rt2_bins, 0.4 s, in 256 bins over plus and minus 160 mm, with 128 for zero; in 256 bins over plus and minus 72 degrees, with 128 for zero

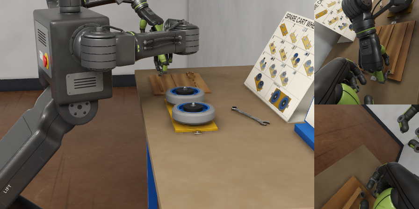R 428 281 12, 0 4 -100, 7 100 4, 11, tips 17 28 107, 18 65 108, 6 43 74, -10 40 66, -21 39 60. L 425 369 118, -1 0 -100, -50 87 0, 11, tips 17 -28 106, 17 -66 108, 6 -44 74, -9 -40 66, -21 -39 59. Base. Camera -329 -1496 508, 37 88 -31, 92 -39 -2

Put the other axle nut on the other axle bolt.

0 129 133 118 128 127 138 224 128 128 128 128 128 128 128 128 128 128 128 128 128 128 128 128 128 128 128 128 128 224 128 128 128 128 128 128 128 128 128 128 128 128 128 128 128 128 128 128
